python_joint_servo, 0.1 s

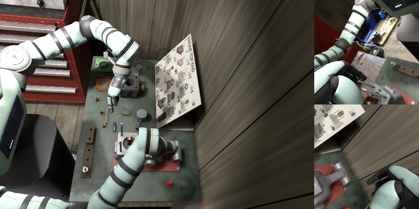R joints 87 31 -37 75 87 -114 69, 644 -69 1015, -8 -6 -99, 96 25 -9, 49, tips 13 -3 104, 13 81 105, 5 36 62. L joints 91 62 -47 100 153 -98 -16, 461 107 1082, 7 -5 -100, 30 95 -2, 49, tips 13 3 105, 12 -81 106, 5 -37 62. Torso joints 189. Base. Camera 512 -331 1797, 12 51 -85, 99 -2 13
right.servo_j([1.512, 0.536, -0.643, 1.313, 1.513, -1.992, 1.212])
right.gripper.move(0.049)
right.move_thumb(0.013, -0.003, 0.104)
right.move_index(0.013, 0.081, 0.105)
right.move_middle(0.005, 0.036, 0.062)
left.servo_j([1.581, 1.085, -0.820, 1.748, 2.679, -1.718, -0.275])
left.gripper.move(0.049)
left.move_thumb(0.013, 0.003, 0.105)
left.move_index(0.012, -0.081, 0.106)
left.move_middle(0.005, -0.037, 0.062)
torso.move(0.189)
base.move(0.000, 0.000, 0.000)

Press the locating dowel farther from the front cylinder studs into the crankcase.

right.servo_j([1.574, 0.419, -0.755, 1.197, 1.503, -2.129, 1.576])
right.gripper.move(0.050)
right.move_index(0.013, 0.082, 0.105)
left.servo_j([1.462, 1.255, -0.749, 1.850, 2.581, -1.520, -0.182])
left.move_thumb(0.012, 0.003, 0.105)
